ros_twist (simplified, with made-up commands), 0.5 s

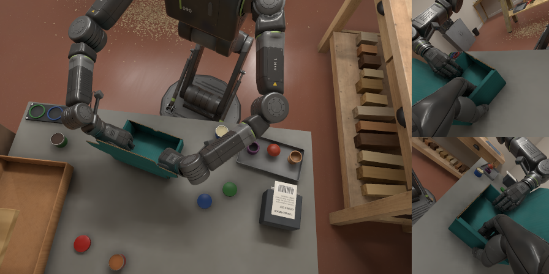R 560 -57 27, 2 -5 -100, -21 98 -5, 14, tips 16 29 124, 22 58 125, 4 58 123, -12 55 121, -27 58 109. L 542 144 18, 1 -1 -100, 17 99 -1, 1, tips 21 -39 124, 22 -58 126, 3 -53 124, -12 -49 121, -27 -52 109. Base. Camera 776 341 1009, -36 -13 -92, -44 89 4

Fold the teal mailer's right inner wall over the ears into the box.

right_twist: {linear: {x: 0.000, y: -0.001, z: -0.003}, angular: {x: -0.10, y: -0.01, z: 0.00}}
right_gripper: {position: 0.000}
right_thumb: {thumb_x: 0.004, thumb_y: 0.012, thumb_z: -0.007}
right_index: {index_x: 0.000, index_y: -0.001, index_z: -0.002}
right_middle: {middle_x: 0.001, middle_y: -0.005, middle_z: -0.002}
right_ring: {ring_x: 0.000, ring_y: 0.000, ring_z: 0.000}
right_little: {little_x: 0.000, little_y: 0.000, little_z: 0.000}
left_twist: {linear: {x: 0.000, y: -0.001, z: 0.000}, angular: {x: 0.00, y: 0.00, z: 0.00}}
left_gripper: {position: 0.000}
left_thumb: {thumb_x: 0.000, thumb_y: 0.000, thumb_z: 0.000}
left_index: {index_x: 0.000, index_y: 0.000, index_z: 0.000}
left_middle: {middle_x: 0.000, middle_y: 0.000, middle_z: 0.000}
left_ring: {ring_x: 0.000, ring_y: 0.000, ring_z: 0.000}
left_little: {little_x: 0.000, little_y: 0.000, little_z: 0.000}
cmd_vel: {linear: {x: 0.000, y: 0.000}, angular: {z: 0.000}}
